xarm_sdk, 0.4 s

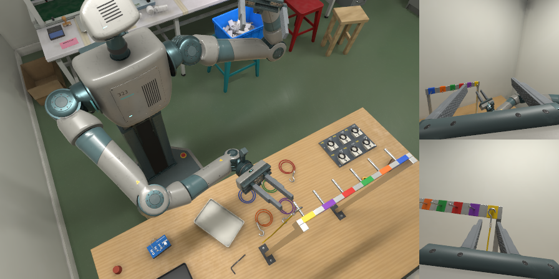R 727 184 528, 94 5 34, 5 -100 0, 40. L 319 396 823, 79 -61 -7, -58 -78 22, 128. Camera 803 -152 1374, -41 28 -87, 58 81 -1
right.set_servo_cartesian([727.3, 184.0, 527.7, 0.2, -69.8, -177.4])
right.set_gripper_position(267)
left.set_servo_cartesian([318.7, 396.3, 823.4, 107.4, -76.4, 35.5])
left.set_gripper_position(850)

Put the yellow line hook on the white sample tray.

right.set_servo_cartesian([768.8, 177.9, 528.8, 0.2, -69.8, -177.4])
left.set_servo_cartesian([318.8, 396.1, 823.4, 107.5, -76.5, 35.5])
